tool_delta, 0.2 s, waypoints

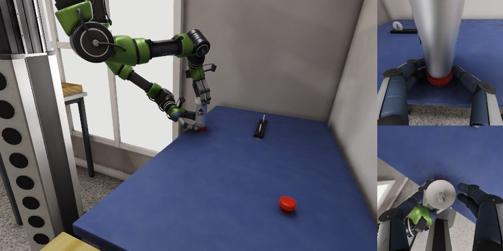R 64 225 889, 25 97 6, 29 -2 -96, 67, tips 0 -43 145, 12 42 146, -12 42 147. L 59 345 889, 88 34 -33, -38 10 -92, 48, tips 0 32 145, 12 -32 147, -12 -34 147. Base. Camera 366, 1 37 93, 100 -4 0

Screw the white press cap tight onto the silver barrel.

R501499499518501438501t500500500i500500500m500501500 L499498500472503510485t500483496i500514497m500516497 B500500500
